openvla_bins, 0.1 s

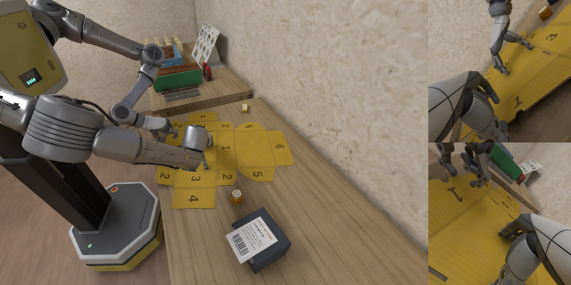R -39 54 840, 17 70 69, 1 -71 71, 104, tips 9 -11 132, 24 108 136, 6 112 135, -11 113 131. L -205 -16 898, 27 53 81, -96 24 17, 22, tips 15 -24 122, 17 -77 124, 6 -47 80, -11 -43 72. Base. Camera 614, -6 -74 -67

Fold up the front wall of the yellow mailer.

128 128 128 128 128 128 221 128 128 128 128 128 128 128 128 128 128 128 128 128 127 127 128 128 128 16 128 128 128 128 128 128 128 128 128 128 128 128 128 128 128
